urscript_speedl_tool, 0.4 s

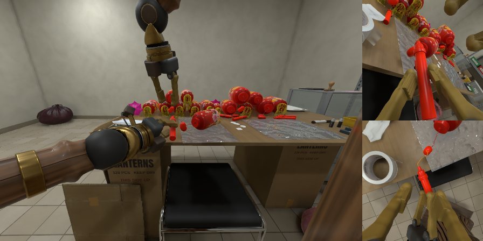R -42 63 404, 13 95 29, 84 6 -55, 36. L -33 154 378, 49 15 86, 46 -88 -10, 18. Head -46 18. Camera 241, 0 32 95, 100 -1 0

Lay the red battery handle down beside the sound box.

speedl(in_tool([0.003, 0.013, -0.017, 0.18, -0.11, 0.01]), a=5) # right
rq_move(163) # right
speedl(in_tool([0.005, 0.024, 0.001, -0.02, 0.02, -0.72]), a=5) # left
rq_move(234) # left
set_head([0.00, 0.00])
